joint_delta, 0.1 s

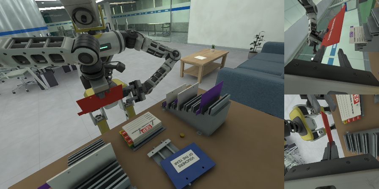R joints 112 36 -106 102 -48 92 -22, 345 -120 294, -44 8 -90, 89 -10 -44, 1. L joints 53 47 -107 119 -109 -48 -143, 338 -8 239, 41 -83 37, 53 -12 -84, 43. Torso joints 464. Base. Camera 795 -216 544, -71 45 -54, 59 80 -11

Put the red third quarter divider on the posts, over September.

R463410517347573561483499 L477472497481453472460497 B500500500
